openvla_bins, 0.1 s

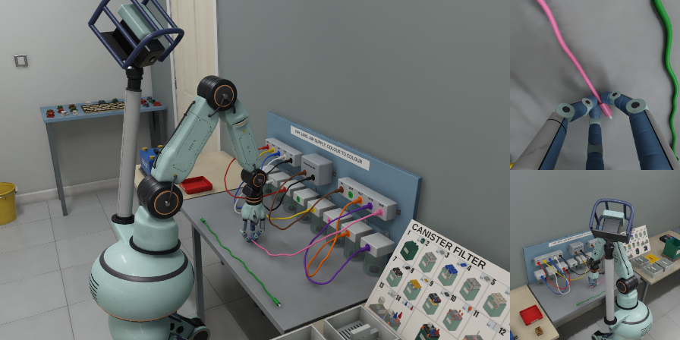R -6 257 1671, -1 93 37, -91 -16 38, 5, tips 0 -5 148, 16 9 148, -8 4 149. Base. Camera 871, 0 -93 -37

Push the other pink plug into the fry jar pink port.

128 128 128 128 128 128 36 128 140 118 113 119 114 141 120 112 128 128 128
